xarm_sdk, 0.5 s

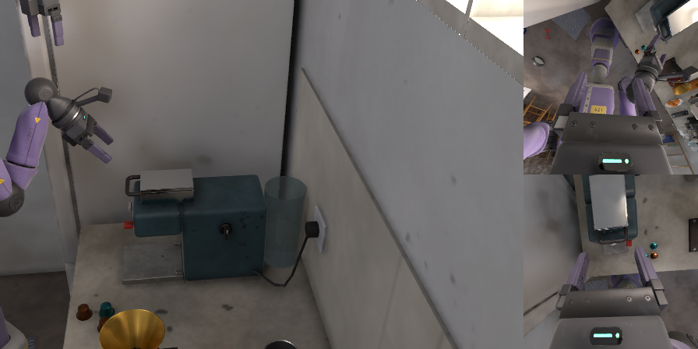R 313 -214 354, 46 -45 -76, -70 -71 0, 68. L 326 -45 565, 0 0 -100, 0 -100 0, 68. Camera -393 -1101 1024, 69 46 -55, 58 -81 5
right.set_servo_cartesian([312.6, -214.3, 354.1, -179.9, -40.1, -44.7])
right.set_gripper_position(850)
left.set_servo_cartesian([325.6, -45.1, 564.6, -179.9, 0.1, 0.1])
left.set_gripper_position(850)

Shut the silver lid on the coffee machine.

finish()
